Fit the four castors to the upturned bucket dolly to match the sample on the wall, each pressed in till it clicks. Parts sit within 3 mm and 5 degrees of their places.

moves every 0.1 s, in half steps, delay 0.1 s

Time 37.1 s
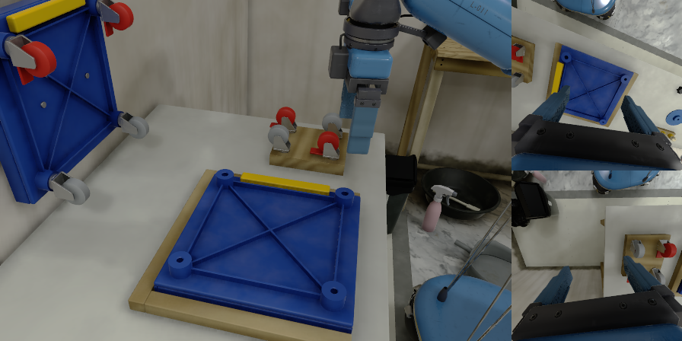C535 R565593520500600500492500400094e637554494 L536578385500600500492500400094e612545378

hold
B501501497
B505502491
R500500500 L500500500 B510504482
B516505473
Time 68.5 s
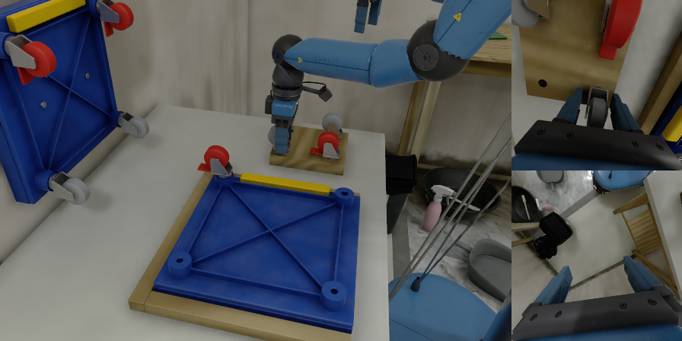C535 R585593569500600500443500418094e635554510 L519636469500600500477500403044e574557415

L500498500500500500490
L500498500500500500490
L500496500500500500490
L500478500
L501456497
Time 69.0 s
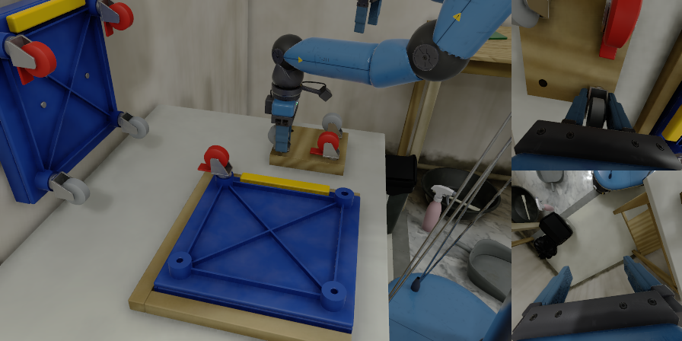C535 R585593569500600500443500418094e635554510 L519636470500600500477500403035e574557415

L501432490
L502416477
L507418451
L508430426
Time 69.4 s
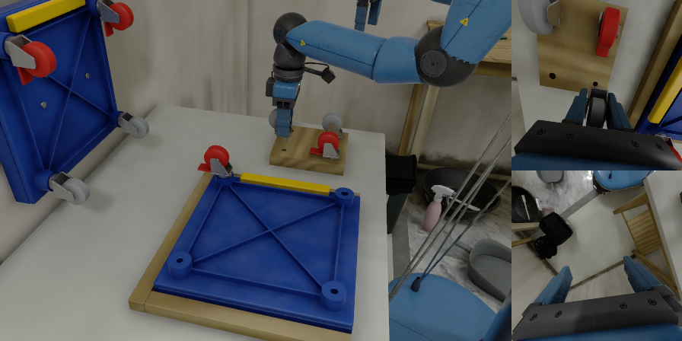C535 R585593569500600500443500418094e635554510 L519622467500600501477501403035e577559411

L510450406
L511466397
L510480392
L509488390
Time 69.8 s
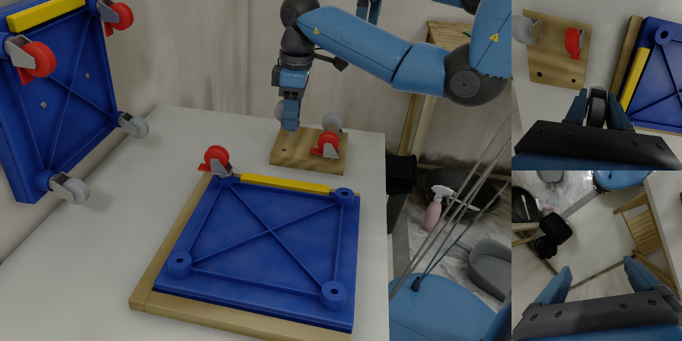C535 R585593569500600500443500418094e635554510 L521610448500600501477501403035e585562400

L511494389
L511498389
L510500388
L510500388
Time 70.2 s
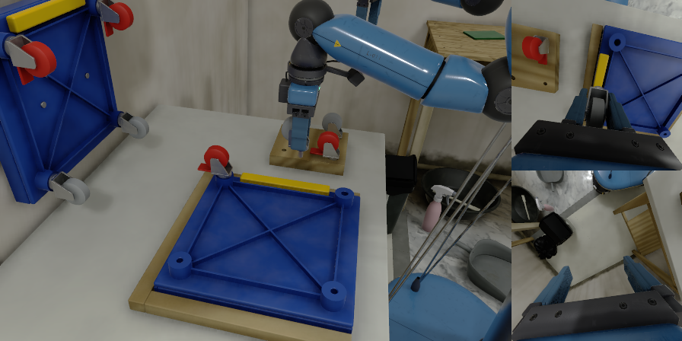C535 R585593569500600500443500418094e635554510 L523609424500600501477501403035e596563392

L511500389
L511500389
L510502388
L510502388
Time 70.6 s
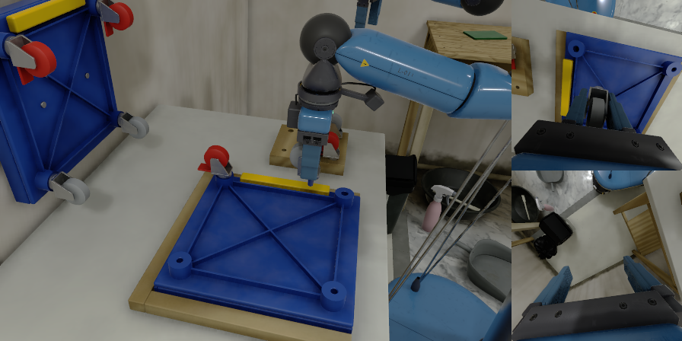C535 R585593569500600500443500418094e635554510 L526608400500600501477501403035e604563390

L511500389
L511502389
L509502395
L509504402
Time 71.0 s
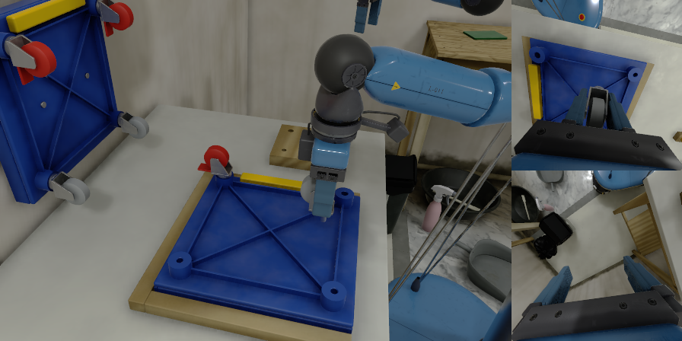C535 R585593569500600500443500418094e635554510 L528609376500600501477501403035e605563392

L508504419
L506504437
L504504457
L502506473
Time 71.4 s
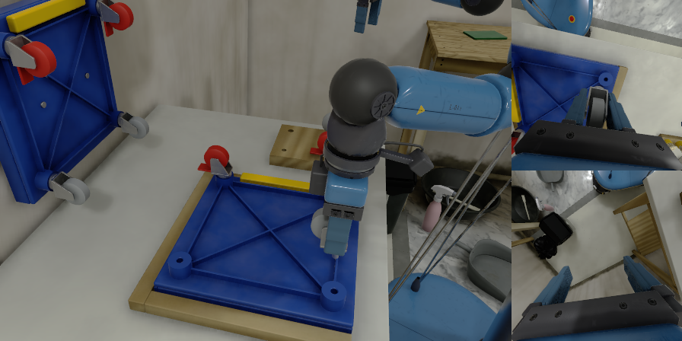C535 R585593569500600500443500418094e635554510 L530609358500600501477501403035e601563392

L501508487
L500510496
L500508500
L500506500
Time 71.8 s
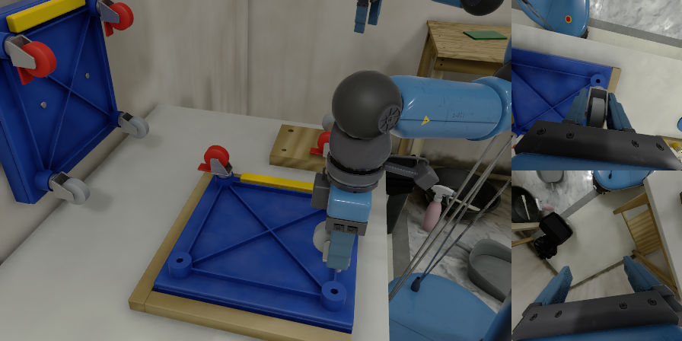C535 R585593569500600500443500418094e635554510 L530611354500600500477500403035e600563392

hold
L500502500
hold
hold
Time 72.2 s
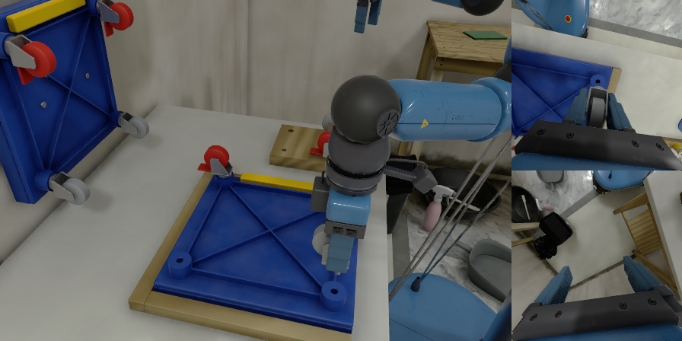C535 R585593569500600500443500418094e635554510 L530612354500600500477500403035e600563392

hold
L502514499
L503530498
L503534498
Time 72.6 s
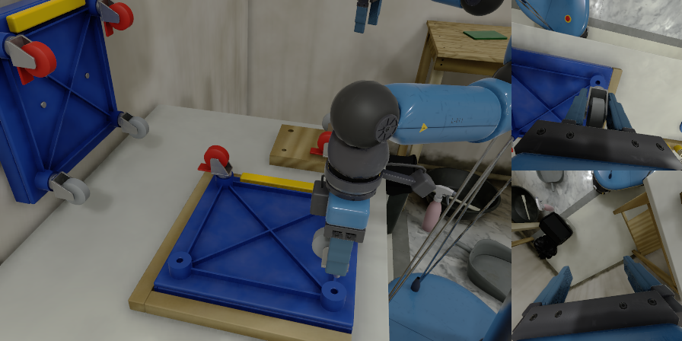C535 R585593569500600500443500418094e635554510 L530615354500600500477500403035e600563392

L502532499
L500528500
L500522500
L500522500
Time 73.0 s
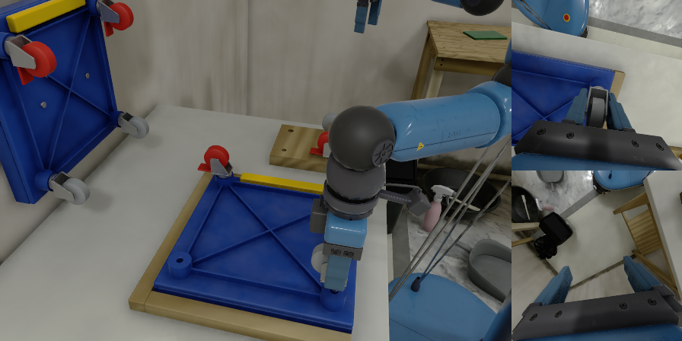C535 R585593569500600500443500418094e635554510 L530622354500600500477500403035e601563392

L500524500
L500524500
L500522500
L500520500
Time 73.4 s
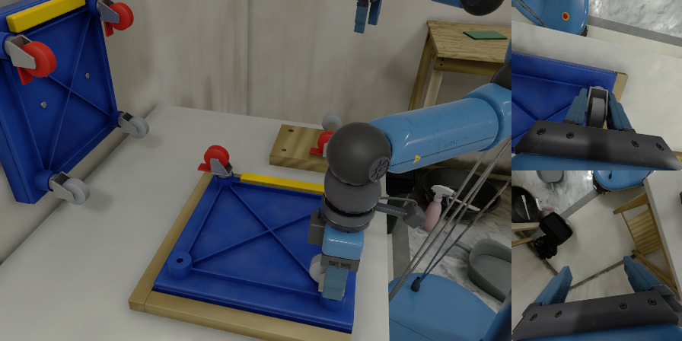C535 R585593569500600500443500418094e635554510 L530627354500600500477500403035e600563392

L503520501
L503522501
L503520501
L503512501
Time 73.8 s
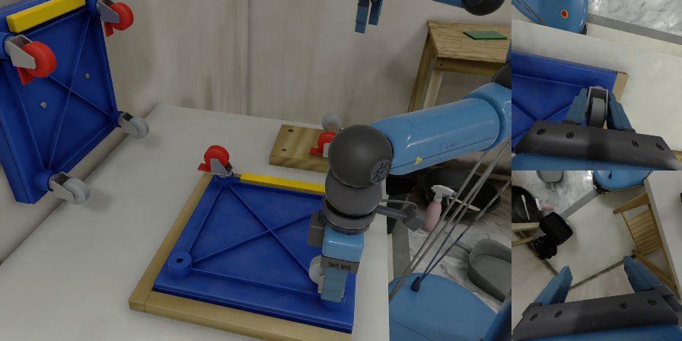C535 R586593569500600500443500418094e635554510 L530628354498600500477500403035e600563392

L503504501
L503496501
L503492501
L501490502
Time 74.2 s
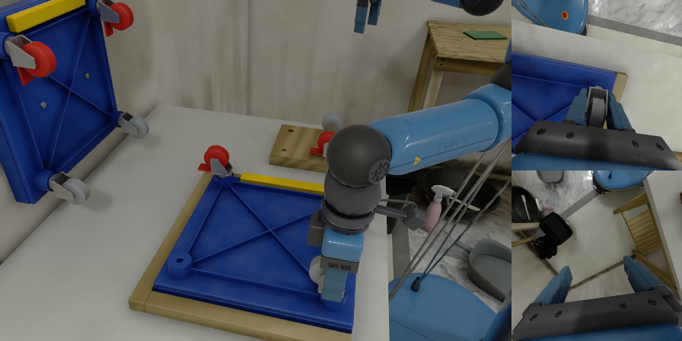C535 R585593569500600500443500418094e635555510 L530627354500600500477500403035e601564392

hold
hold
hold
L500494500501500502523
hold
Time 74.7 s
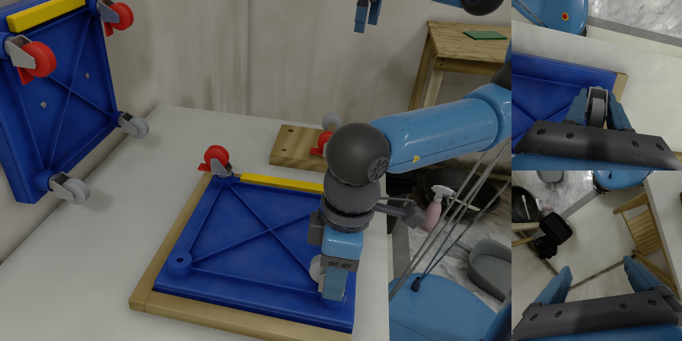C535 R585593569500600500443500418094e635554510 L530627354500600500477500403035e601563392

hold
hold
hold
hold
L501498502
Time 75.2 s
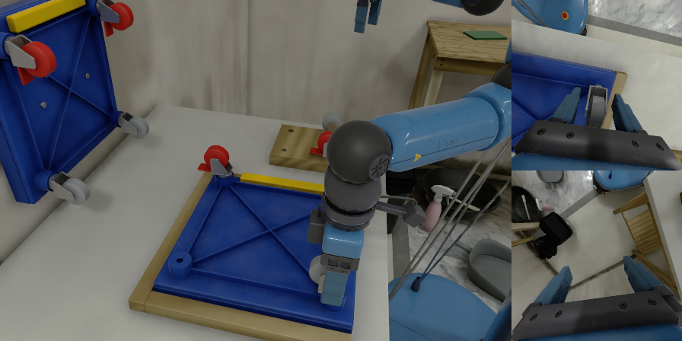C535 R585593569500600500443500418094e635554510 L530626354499600500477500403058e601563392

L500484500
L500464500
L500440504
L500426512
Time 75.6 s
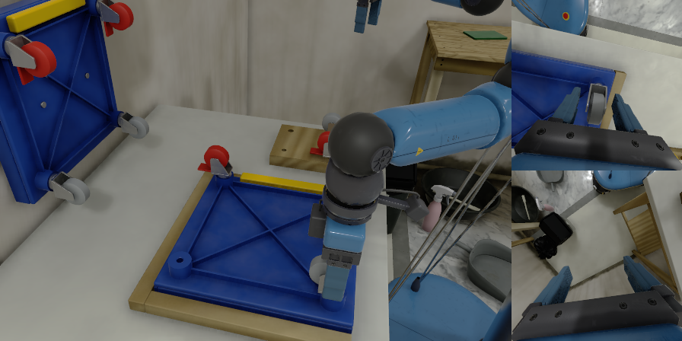C535 R585593569500600500443500418094e635554510 L530622354499600500477500403058e601563392

L497438533
L493458556
L491478579
L490494596
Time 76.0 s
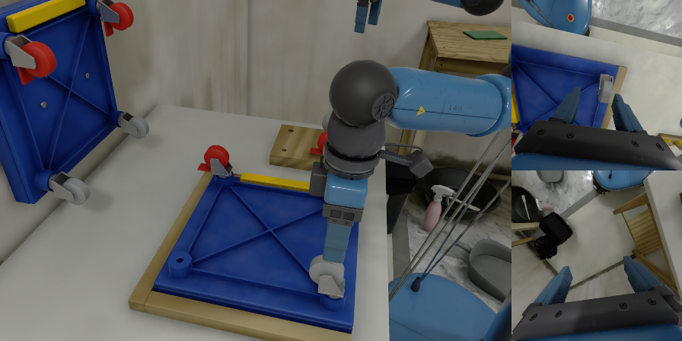C535 R586593569500600500443500418094e635554510 L529609361499600500477500403058e602563392

L492500604
L497500604
L501502603
L504502604
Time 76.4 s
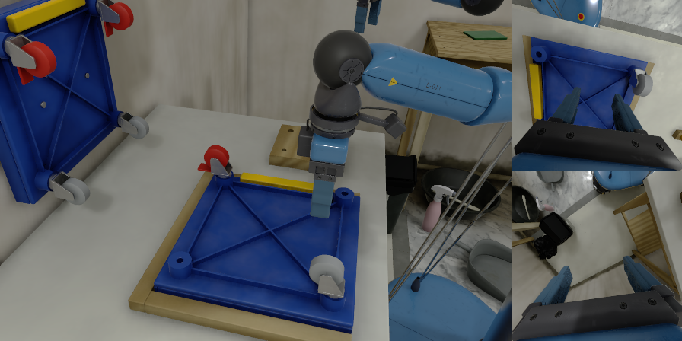C535 R585593569500600500443500418094e635554510 L527608383500600499477499403058e606563392

L508500606
L511500604
L516500604
L518500604
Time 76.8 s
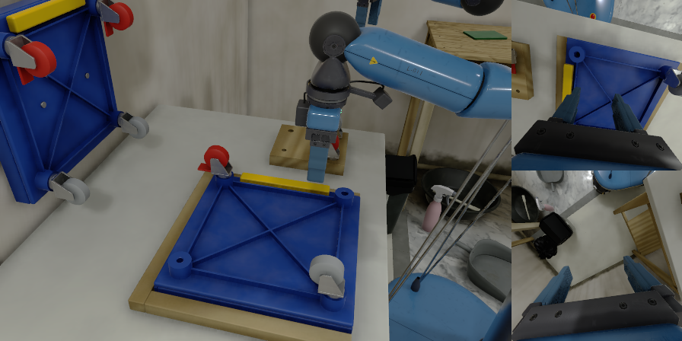C535 R585593569500600500443500418094e635554510 L529608406499600499477499403058e606563389

L523500604
L527502603
L532502600
L536504598
